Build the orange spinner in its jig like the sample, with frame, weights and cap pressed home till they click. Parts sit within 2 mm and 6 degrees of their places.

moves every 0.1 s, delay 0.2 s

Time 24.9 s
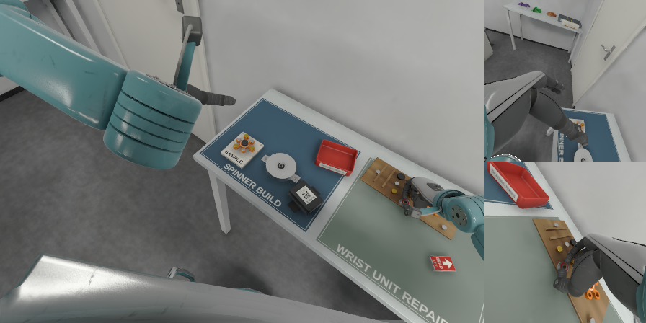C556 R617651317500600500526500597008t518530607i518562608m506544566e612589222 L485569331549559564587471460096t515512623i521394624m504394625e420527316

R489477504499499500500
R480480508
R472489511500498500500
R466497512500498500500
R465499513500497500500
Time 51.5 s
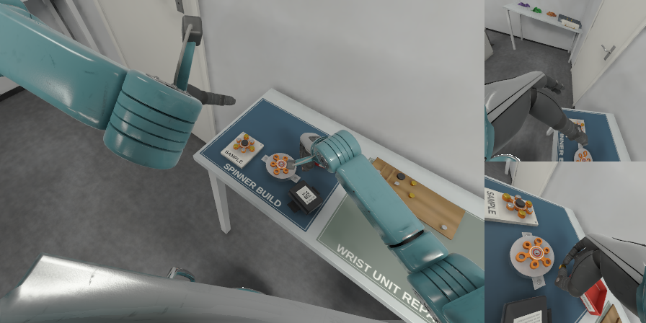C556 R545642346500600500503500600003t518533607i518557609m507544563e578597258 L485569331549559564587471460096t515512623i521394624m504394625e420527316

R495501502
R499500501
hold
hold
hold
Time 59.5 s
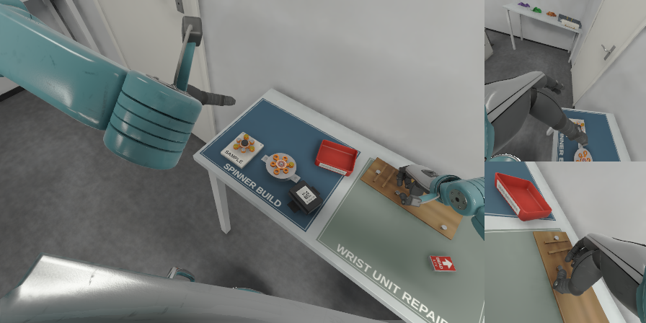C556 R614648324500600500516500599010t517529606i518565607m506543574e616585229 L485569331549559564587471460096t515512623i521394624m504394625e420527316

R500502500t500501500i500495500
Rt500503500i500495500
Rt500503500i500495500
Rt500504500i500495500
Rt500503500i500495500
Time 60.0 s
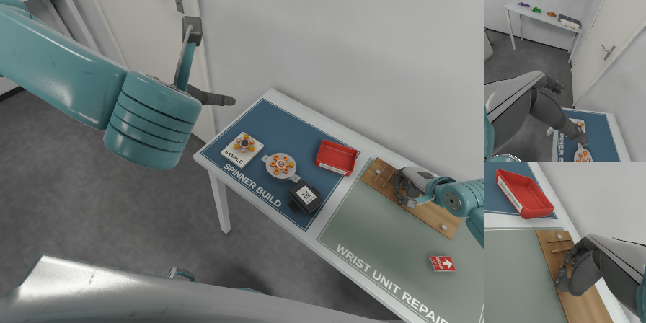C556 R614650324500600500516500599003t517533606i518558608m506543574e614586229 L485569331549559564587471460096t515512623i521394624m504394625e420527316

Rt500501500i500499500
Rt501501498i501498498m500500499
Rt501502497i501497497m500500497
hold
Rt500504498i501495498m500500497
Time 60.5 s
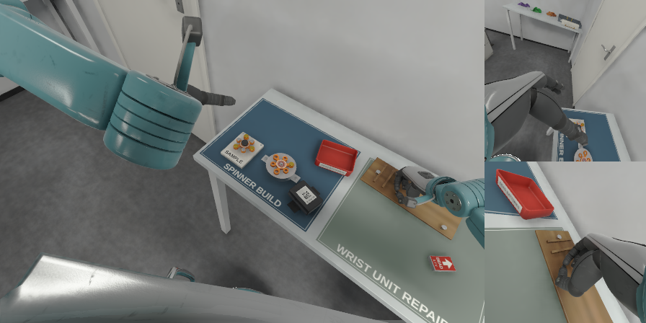C556 R614650324500600500516500599001t518534606i519556608m506543573e614586229 L485569331549559564587471460096t515512623i521394624m504394625e420527316

Ri501494498m500500497
Rt499502499i500496498m500500497
Ri500496498m500500497
Rt500502499m500500497
R500496500
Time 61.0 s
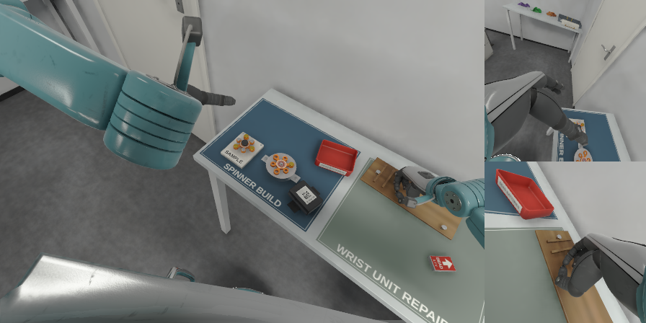C556 R614650324500600500516500599001t518534606i519556608m506543568e614586229 L485569331549559564587471460096t515512623i521394624m504394625e420527316

R500488500
R495480501
R485476504
R473480506
R462490509
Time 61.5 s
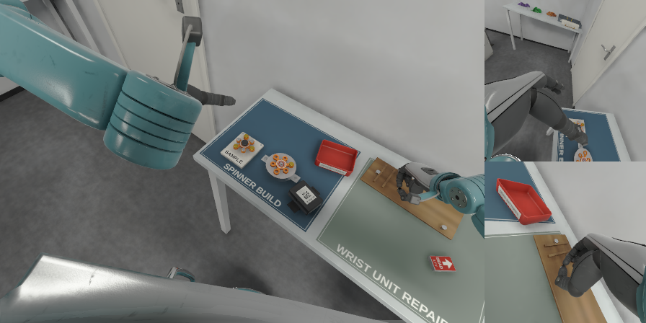C556 R612644324500600500516500599001t518534607i519556608m506543566e616585229 L485569331549559564587471460096t515512623i521394624m504394625e420527316

R455498510
R454500510
R454500510500499500500
R454500510
R454500510e477511517
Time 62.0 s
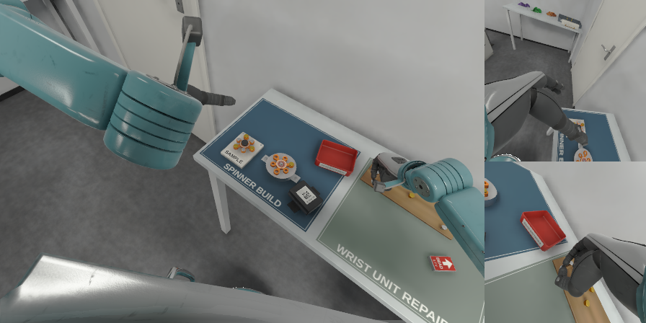C556 R590641330500600500516500599001t518534607i519556608m506543566e606592235 L485569331549559564587471460096t515512623i521394624m504394625e420527316

R454500510
R455500510500499500500m500501501
R455500510
R455500510
R455500510
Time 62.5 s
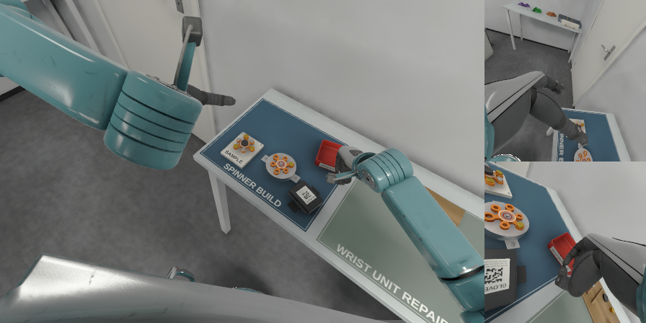C556 R566641335500600500515500599002t518534607i519556608m506544567e593597244 L485569331549559564587471460096t515512623i521394624m504394625e420527316

R456501509
R460502508
R465503507
R471503506
R477502506
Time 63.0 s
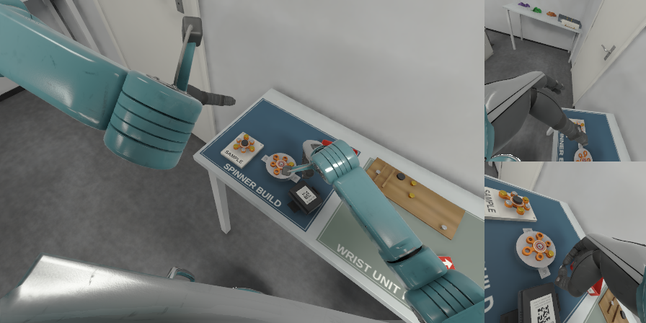C556 R544641340500600500515500599002t518534607i519556608m506544567e578600252 L485569331549559564587471460096t515512623i521394624m504394625e420527316

R482502504
R488502502
Re500499503
hold
hold
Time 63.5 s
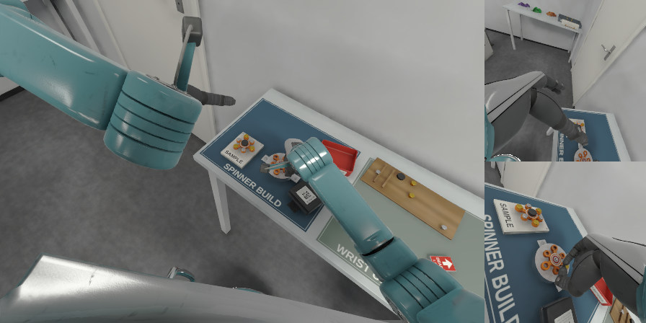C556 R536642342500600500515500599002t518534607i519556608m506544567e572599255 L485569331549559564587471460096t515512623i521394624m504394625e420527316

hold
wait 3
R500503501
R500506501
R499507501
R500506500
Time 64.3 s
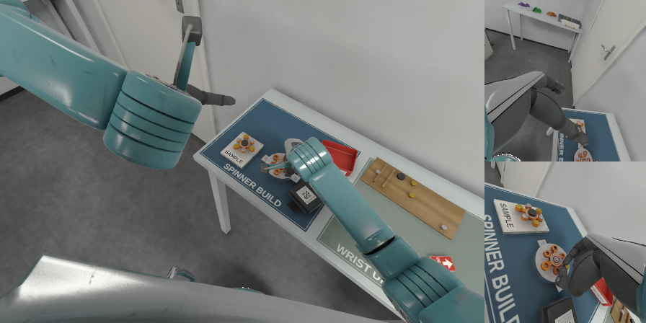C556 R536643342500600500515500599002t518534607i519556608m506544567e572599256 L485569331549559564587471460096t515512623i521394624m504394625e420527316

R500505500
R500503500
R500502500
Rt499503498i501496498m500500499
Rt499504498i501495498m500500498
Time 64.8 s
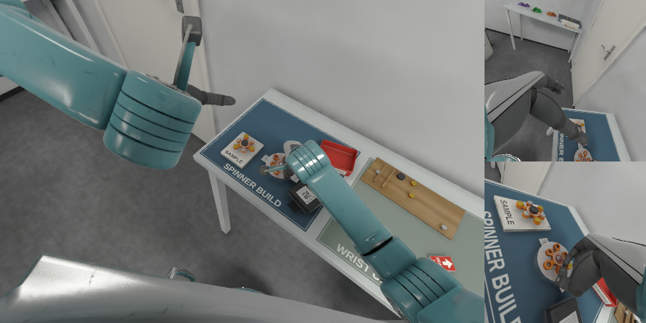C556 R536645342500600500515500599002t518534607i519556608m506544567e572599255 L485569331549559564587471460096t515512623i521394624m504394625e420527316

Rm500500497
Rt500505497i501494497
R500501499t500506497m500501498
R500499499
hold
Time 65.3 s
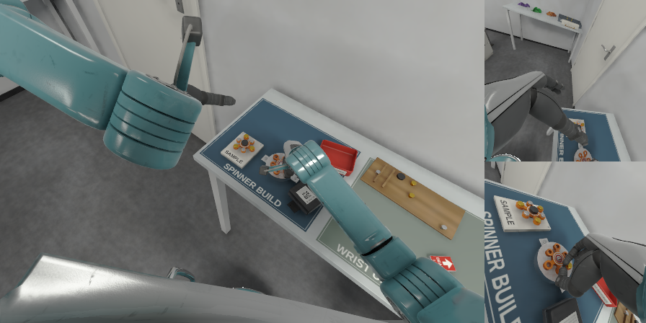C556 R536645342500600500515500599002t517534606i519556608m506544564e572599255 L485569331549559564587471460096t515512623i521394624m504394625e420527316

R501499499t500504498i501495498
R501500499t500502499i501497499m500499501
R500502500m500499502
R500503500i500497498
Rm500500502
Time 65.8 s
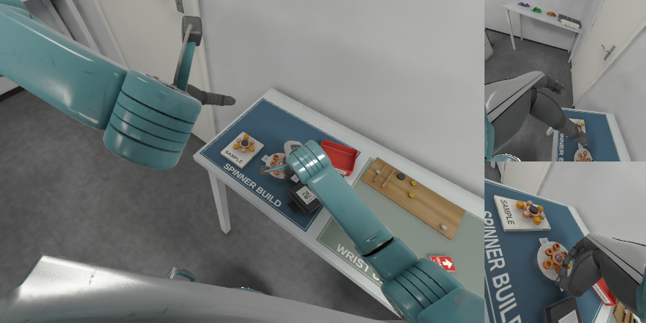C556 R536645341500600500515500599002t517534607i519556608m506545563e572599255 L485569331549559564587471460096t515512623i521394624m504394625e420527316

hold
hold
R500504500t500504498i501495498m500500502
R500507499t501508496i502492496m500500501
R500509499t501512493i503488492m500500499
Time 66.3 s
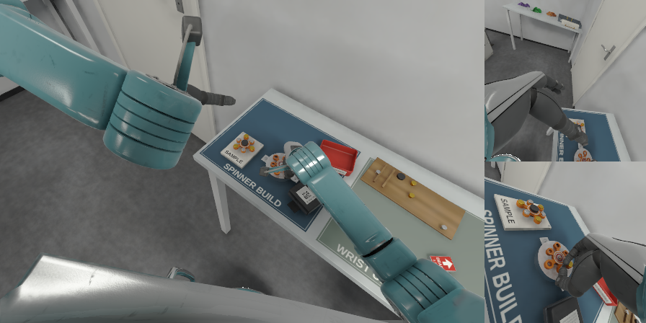C556 R536646342500600500515500599002t517534607i519556608m506544566e572600255 L485569331549559564587471460096t515512623i521394624m504394625e420527316

R500510498t502515492i503486491m500500498
R500512498t502517490i503483489m500500497
R501514498t502520488i504481487
R500515498t503522486i505479485m500501498
R500517498t503525484i505477483
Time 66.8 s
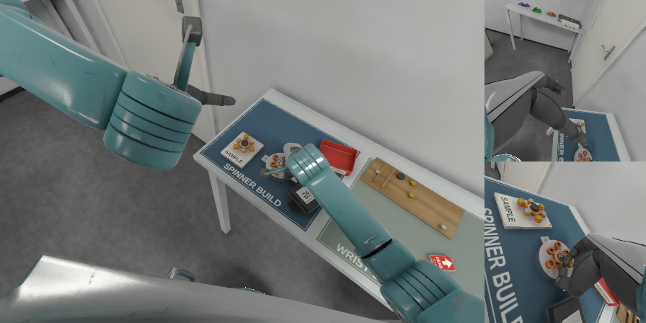C556 R536647342500600501515499599002t518534606i519556608m506544564e572600255 L485569331549559564587471460096t515512623i521394624m504394625e420528316

Rt504527482i506475481
hold
hold
R500512499t502515492i503486492
R500507499t500500499i500499500
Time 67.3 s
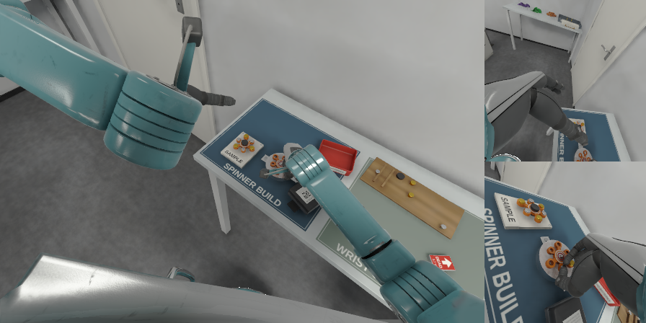C556 R536647342500600502515498599002t517534606i519556607m506545563e572600255 L485569331549559565587471460096t515512623i521394624m504394625e420528316

R500504500t500499500i500501500
R500501500t500498500i500502500
R500499500t500497500i500502500
R500498500t500496500i500503500
R500496501t500492500i499510500m500499504
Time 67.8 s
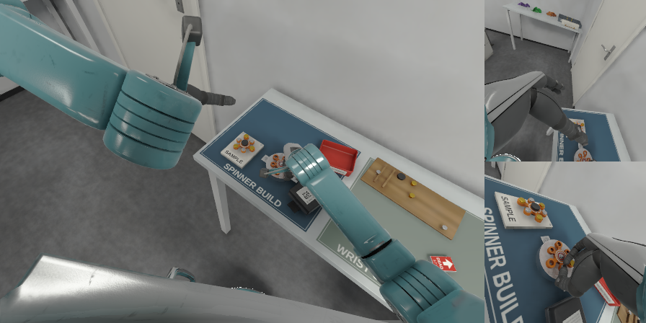C556 R536647341500600500515500599004t517533606i519558607m506545563e571600254 L485569331549559564587471460096t515512623i521394624m504394625e420527316

R501493500t499492502i498511500m500500506
R508487498t500496501m500500506
R518484496m500500506e519498497
R533487493i500501500m500499505e532496494
R545493490m500499504e539495487
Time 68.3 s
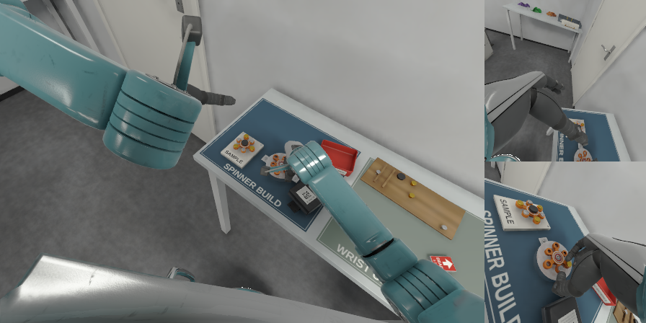C556 R539643341500600500515500599018t517524607i517569607m506545569e575599254 L485569331549559564587471460096t515512623i521394624m504394625e420527316

R552498488
R553500488
R554500489m500500501
R554500489
R554500488
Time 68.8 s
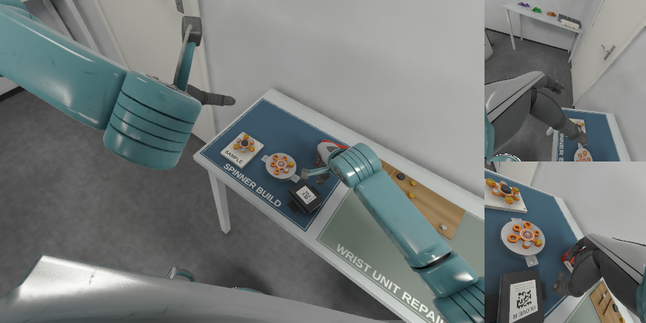C556 R563640335500600500515500599017t517525606i517570608m506544574e594597245 L485569331549559564587471460096t515512623i521394624m504394625e420527316

R554500488
R554501488
R554501488
R554501488
R553500488
